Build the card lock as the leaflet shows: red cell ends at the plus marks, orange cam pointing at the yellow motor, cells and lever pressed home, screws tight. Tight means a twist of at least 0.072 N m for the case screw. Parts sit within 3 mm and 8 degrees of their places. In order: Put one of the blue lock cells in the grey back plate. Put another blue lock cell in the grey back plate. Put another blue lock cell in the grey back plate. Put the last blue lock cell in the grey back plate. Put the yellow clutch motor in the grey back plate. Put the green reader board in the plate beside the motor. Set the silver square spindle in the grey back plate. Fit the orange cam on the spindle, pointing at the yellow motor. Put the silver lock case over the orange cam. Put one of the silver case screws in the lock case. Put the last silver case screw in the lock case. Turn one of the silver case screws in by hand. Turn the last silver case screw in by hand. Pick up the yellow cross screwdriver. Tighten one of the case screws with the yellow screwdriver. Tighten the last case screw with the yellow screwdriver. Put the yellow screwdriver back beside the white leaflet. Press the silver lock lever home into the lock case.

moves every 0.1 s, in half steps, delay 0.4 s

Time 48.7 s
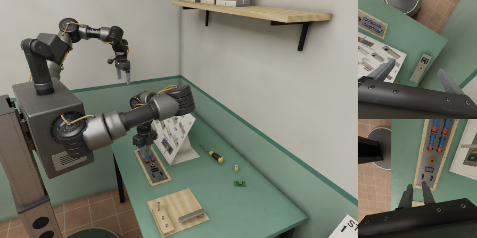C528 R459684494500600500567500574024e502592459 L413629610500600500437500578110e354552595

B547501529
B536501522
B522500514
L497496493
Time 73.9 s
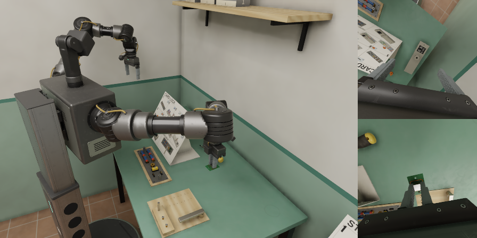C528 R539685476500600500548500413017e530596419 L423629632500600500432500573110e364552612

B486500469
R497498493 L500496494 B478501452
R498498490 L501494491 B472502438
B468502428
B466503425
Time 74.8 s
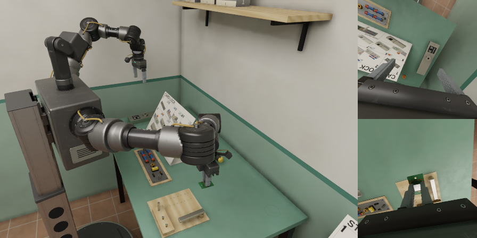C528 R527685441500600500533500406017e508596387 L439629615500600500445500583110e377552606

R502498504498500501500 L500502504 B484502466
B492501483
R505500507 L501504508
hold
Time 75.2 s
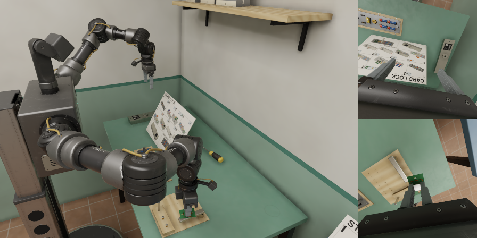C528 R505685404500600500513500401017e476597355 L454629592500600500463500593110e392552595

hold
hold
hold
hold
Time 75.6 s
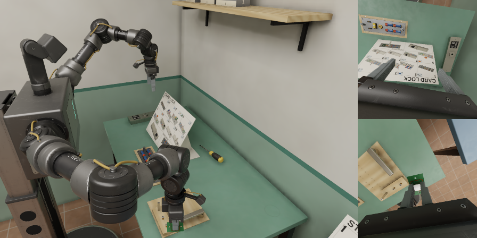C528 R497685393500600500507500400017e465596347 L458629585500600500469500595110e397552592

R501500502
hold
hold
hold
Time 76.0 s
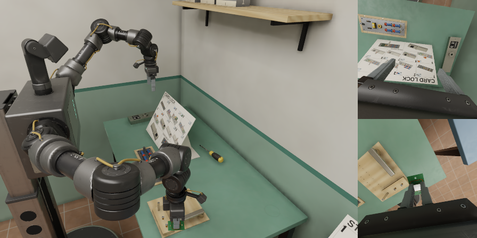C528 R497685394500600500507500400017e465596348 L458629585500600500469500595110e396552592

R496500510 B500500500
R491500530500498500500
R485500567500494500500
R476498599500492500500
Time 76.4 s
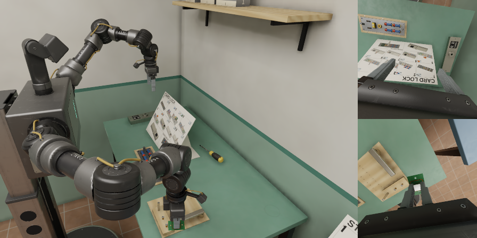C528 R497685395500600499507500400017e466596348 L458629586500600500469500595110e396552592

R468498622500490500500
R465498629500488500500e555484601
R465500629501488502500e552484608
R466500631503488501500e546488615
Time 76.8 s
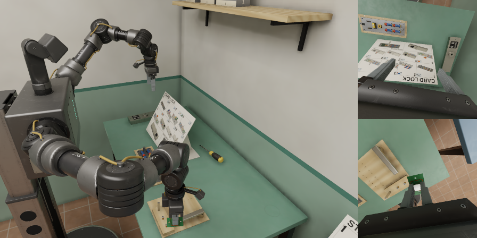C528 R496685400500600500509500400017e468596351 L458629585500600500469500595110e396552592

R464500632502488499500e541494624
R465500629500486500500e533494625
R466500631500486500500e524496631
R466500631500488500500e515500630
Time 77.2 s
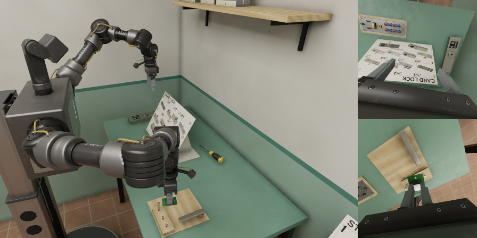C528 R489685425500600499516499401017e479593370 L458629586500600500469500595110e396552592

R465500629502488499500e506500628
R465502629502488499500
R466514627502486499500
R467530624500488500500
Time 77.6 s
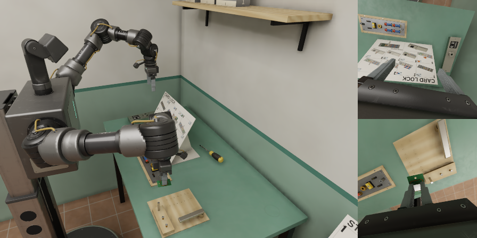C528 R483685451500600499525499403017e486592396 L458629585500600500469500595110e396552592

R472556605500488500500
R480574582502490499500
R490582548502492499500
R496574521502494499500
